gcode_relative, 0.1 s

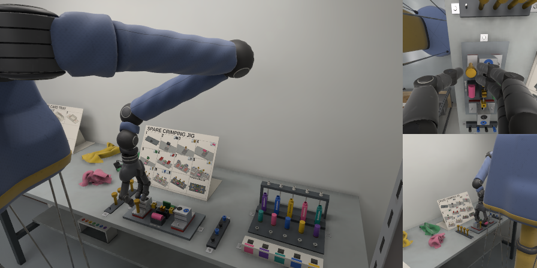R 405 -155 901, -1 0 -100, 100 -8 0, 27, tips 0 -26 176, 15 24 178, -15 24 178. Base. Camera -276 -783 1543, 83 40 -38, 42 -91 -3

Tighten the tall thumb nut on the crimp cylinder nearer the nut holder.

G91 G1 X0.0 Y0.0 Z0.0 A0.0 B0.0 C-0.5 S19.0
